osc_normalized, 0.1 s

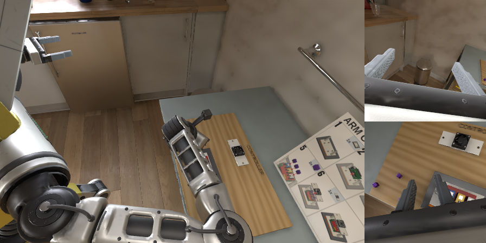R 499 -192 106, 62 1 -78, 3 -100 0, 35. L 339 413 254, 99 -8 -14, -9 -100 -3, 110. Base. Camera 112 -441 726, 49 43 -76, 71 -71 5

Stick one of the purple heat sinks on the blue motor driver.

[0.025, 0.048, -0.011, 0.001, -0.012, -0.115, 0.35, 0.000, 0.000, 0.000, 0.000, 0.000, 0.000, -1.00, 0.000, 0.000, 0.000]
